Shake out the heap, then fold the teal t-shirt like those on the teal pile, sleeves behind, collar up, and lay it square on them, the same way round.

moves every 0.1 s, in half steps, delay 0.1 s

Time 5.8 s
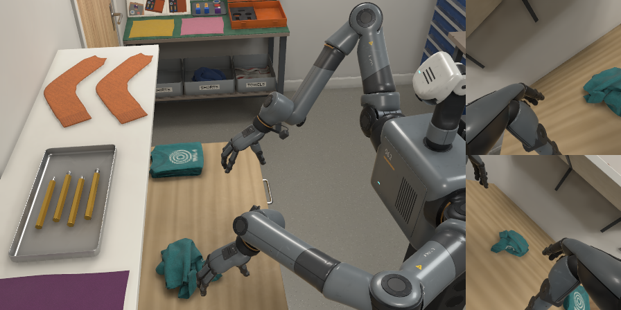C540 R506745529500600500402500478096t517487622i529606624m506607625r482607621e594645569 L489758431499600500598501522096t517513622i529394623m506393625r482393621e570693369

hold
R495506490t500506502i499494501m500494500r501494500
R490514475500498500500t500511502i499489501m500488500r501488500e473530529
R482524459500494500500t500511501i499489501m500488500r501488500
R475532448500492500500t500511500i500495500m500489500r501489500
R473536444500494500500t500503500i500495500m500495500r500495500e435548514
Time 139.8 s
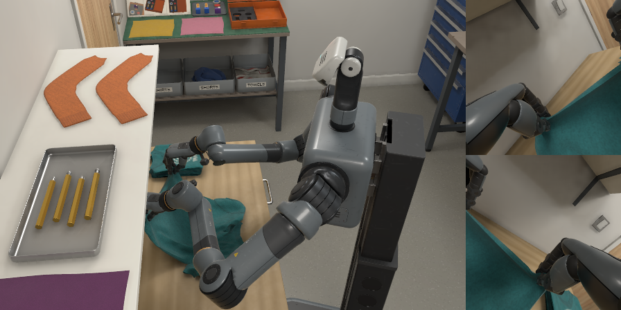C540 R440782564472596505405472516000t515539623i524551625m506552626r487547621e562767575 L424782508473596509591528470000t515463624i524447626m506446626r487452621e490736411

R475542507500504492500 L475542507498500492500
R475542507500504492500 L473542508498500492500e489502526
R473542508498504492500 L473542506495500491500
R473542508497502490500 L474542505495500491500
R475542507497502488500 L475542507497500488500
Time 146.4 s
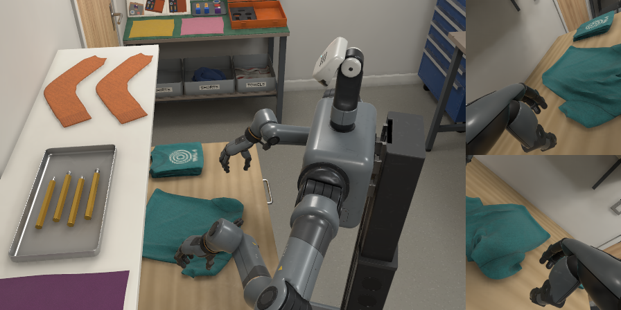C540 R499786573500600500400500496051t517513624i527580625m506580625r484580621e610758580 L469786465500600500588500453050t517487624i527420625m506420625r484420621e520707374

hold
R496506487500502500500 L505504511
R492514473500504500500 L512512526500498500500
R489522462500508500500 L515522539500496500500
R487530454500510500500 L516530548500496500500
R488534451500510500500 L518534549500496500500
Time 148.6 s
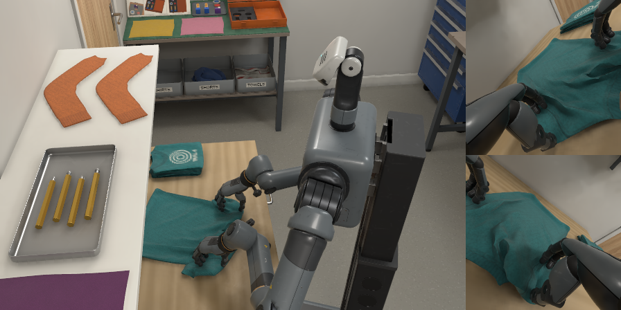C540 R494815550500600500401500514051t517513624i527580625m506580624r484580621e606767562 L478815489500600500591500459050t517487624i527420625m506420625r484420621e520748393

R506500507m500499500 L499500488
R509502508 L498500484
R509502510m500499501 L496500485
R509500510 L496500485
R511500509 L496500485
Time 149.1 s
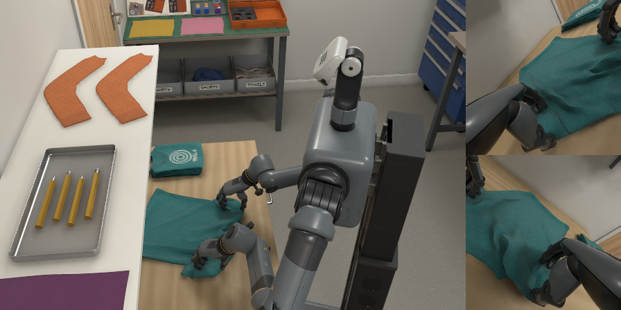C540 R495815551500600500401500514050t517513624i527580625m506580624r484580621e608766563 L478815486500600500591500459050t517487624i527420625m506420625r484420621e521745390

R511502509 L496500485
R509502510 L498502484e497486488
R509502508 L497502482
R506502507500500500500 L496500487
R505502505 L497500490
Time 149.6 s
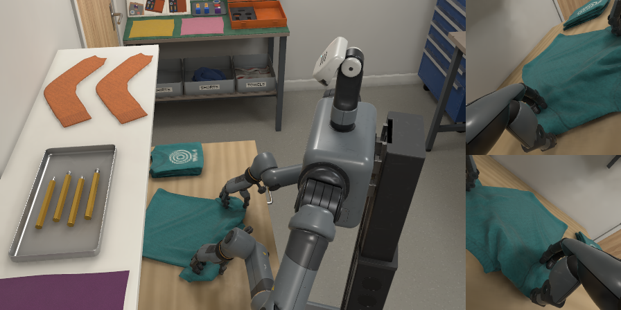C540 R498815554500600500401500514050t517513624i527580625m506580625r484580621e611765564 L477815481500600500591500459050t517487624i527420625m506420625r484420621e521742387

hold
hold
hold
hold
R499480502500496500500 L498480499500502500500
R496458507500492500500 L496458499500506500500
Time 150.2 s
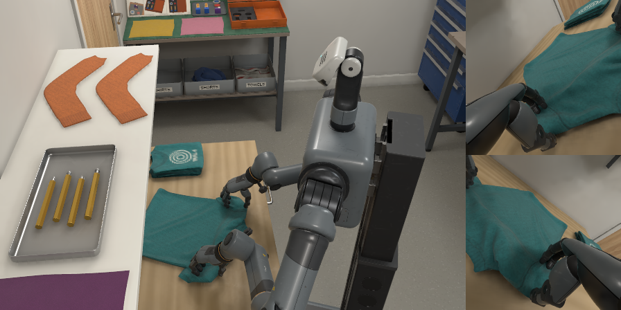C540 R499815554500600500401500513050t517513624i527580625m506580625r484580621e612764564 L476815480500600500591500459050t517487624i527420625m506420625r484420621e521741386

R489442513500486500500 L496444499500512500500
R484436517500480500500 L498438501500518500500
R476440519500474500500m500501500 L497444503500524500500
R469450523499470498500 L497454505499528498500
R462456528499468498500 L498460507499530498500
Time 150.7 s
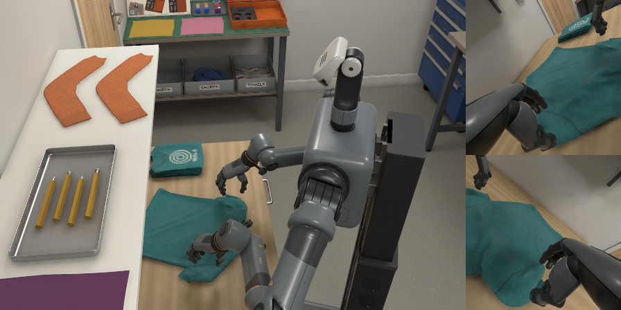C540 R495799558500600500400500495050t517513624i527580625m506580625r484580621e608762575 L475800480500600500583500445050t517487624i527420625m506420625r484420621e518731382

R455458532500466500500 L497462511500530500500
R447462534500468500500 L496466516500530500500
R440466536500468500500 L497470518500530500500
R431472541498468501500 L497474518500530500500
R424476547498468501500 L496478522502530499500e471468508
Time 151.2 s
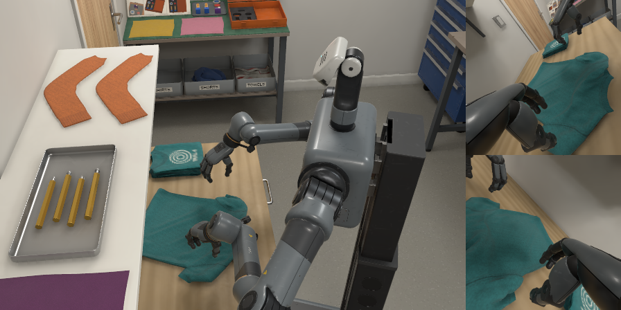C540 R480789567500600501407500463051t517513624i527580625m506580625r484580621e591757593 L475791484500600500564500423050t517487624i527420625m506420625r484420621e511720381

R418480548500466500500 L495484526502530499500
R416484549500468500500 L495488526500528500500
R429490541500474500500 L496492524500522500500
R447496532500482500500 L499496517500516500500
R473498516 L500498508
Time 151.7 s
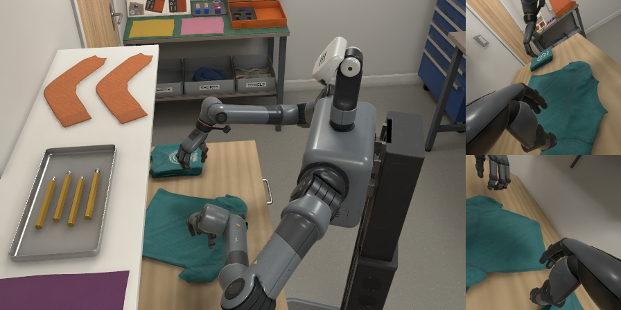C540 R459785579500600500421501438051t517513624i527580625m506580625r484580621e567749602 L473787491500600500543500410050t517487624i527420625m506420625r484420621e504715384

R493498504
R502498499501500502500
R502500499
hold
hold
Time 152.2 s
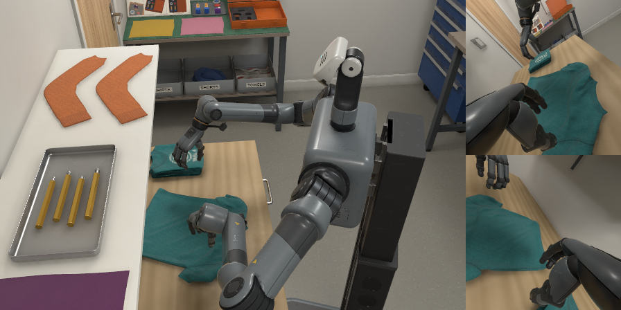C540 R457784581500600500423500437051t517513624i527580625m506580625r484580621e563748602 L474787491500600500541500409050t517487624i527420625m506420625r484420621e503715385

L500500500500502500500
R495500497500498500500t500505500i500495500m500495500r500495500 L505500509500504500500t500499500i500501500r500503500
R486500496500496500500 L510500526500506500500t501490499i500505500m500503500
R474504495500492500500t500505500i500495500m500494500r500495500 L516500549500512500500t500498500i500502500m500502500r500502500
R462508492500490500500t500504500i500496500m500496500r500496500 L524502568500518500500t500492499i500505499m500503499r500501500
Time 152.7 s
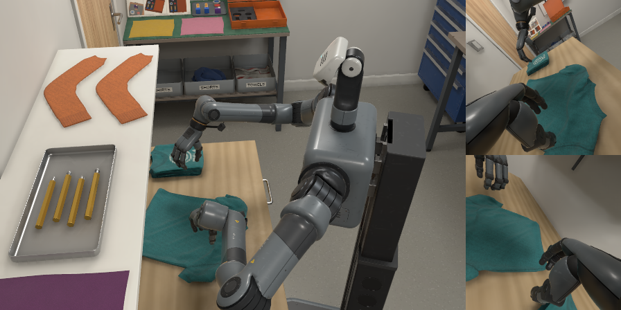C540 R455785580500600500424500435043t517517624i526576625m506576625r485576621e561748602 L475787495500600500538500407044t517482624i526423625m506421625r485422621e501716386

R458510491500488500500t500504500i500498500m500498500 L527504580500522500500t500502500i500500499m500501500
R458512491500486500500t501515498i499492499m500496499 L528504583500522500500t500502500i500499500m500501500
R460514493500488500500t500501500i500499500m500499500 L528504582500522500500
R464516490500488500500 L529506579500522500500i500499501
R466516491500488500500 L528506577500522500500
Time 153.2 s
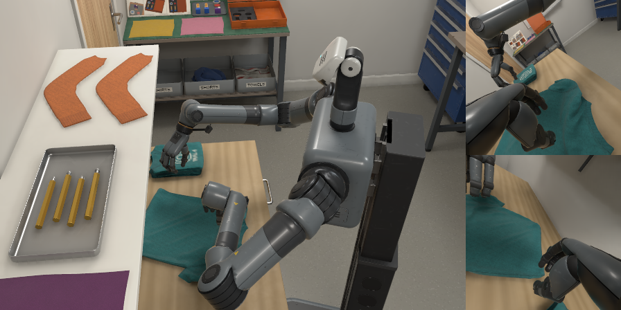C540 R444788577500600500432500426029t518526623i526570624m506572625r485573621e548746598 L482788518500600499518499402044t517483623i526423625m506423624r485423621e490727403

R468518490500486500500 L528508577502520499500e469516573
R469520492501488502500 L526510578502520499500
R471522492501488502500 L526510576501520502500
R474524491500488500500 L525516574501520502500
R476526490500490500500 L525524574502518499500
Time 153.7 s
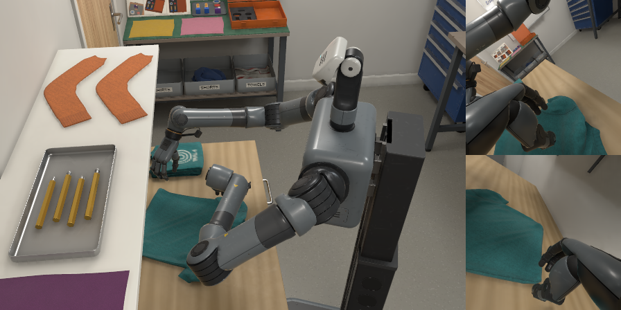C540 R435794575500600500442500419035t517521624i526572625m506572625r485573621e536743593 L490791539500600499498499400044t517483624i526423625m506423624r485423621e482732424

R478532488500490500500 L525532572502516499500
R479536485501490502500 L522538571502516499500
R484532486501492502500 L520538563502514499500
R489526491502494499500 L516532548501510502500
R494516493 L510520528501506502500
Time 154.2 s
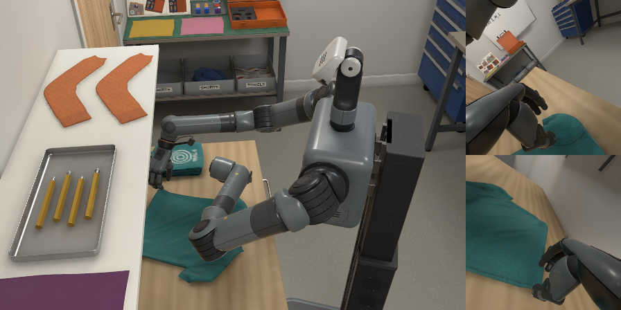C540 R430803571500600500449500414035t517521624i526572625m506572625r485573621e527741585 L495801558500600499483499401044t517483624i526423625m506423624r485423621e482736445

L505508511
L501500502502500499500
hold
hold
R500508500 L500508500
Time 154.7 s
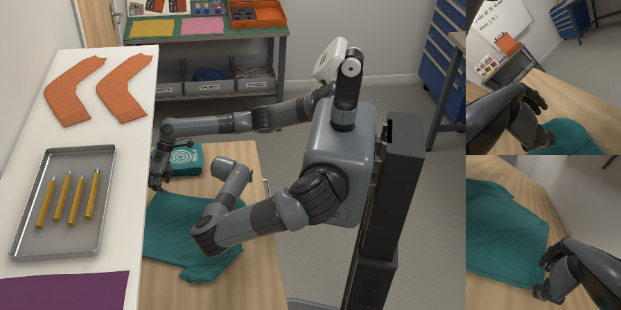C540 R429804571500600500450500413035t517521624i526572625m506572625r485573621e525740583 L496803560500600500481500402044t517483624i526423625m506423624r485423621e483737450

R500516500 L502518499
R499524498 L502528499
R499530498 L500534500
R500534500 L499536498
R500534500 L499536498
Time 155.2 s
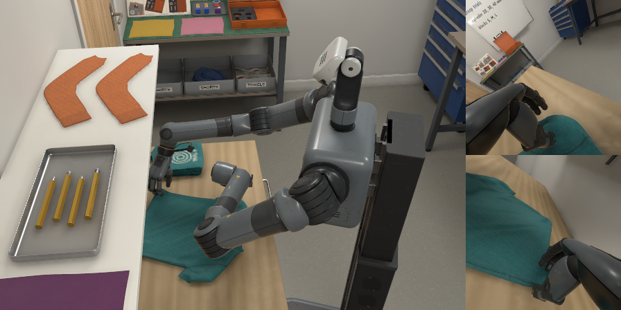C540 R429810571500600500450500413035t517521624i526572625m506572625r485573621e523740581 L496809560500600500482500402044t517483624i526423625m506423624r485423621e484740450

R502526499 L500530500
R501518498 L501520502
L500510500
R500504500
Rm500502500
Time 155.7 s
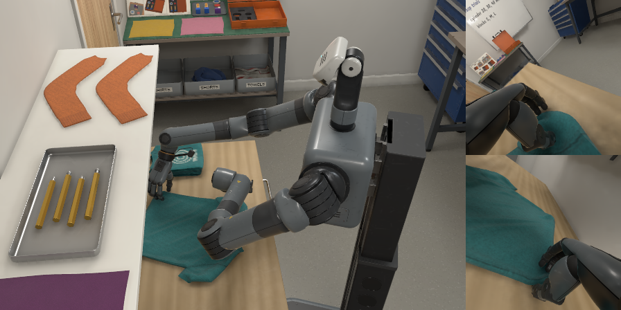C540 R429815570500600500450500413035t517521624i526572625m506571624r485573621e521739577 L496815560500600500481500402044t517483624i526423625m506423624r485423621e486743451

Ri500501500
Rm500503501
R502504501
Rt500505500i500496500m500497501r500495500 Lt500495500i499506500m500505500r500505500
hold
Rt500505500m500496500r500495500 Li499506500m500505500r500505500
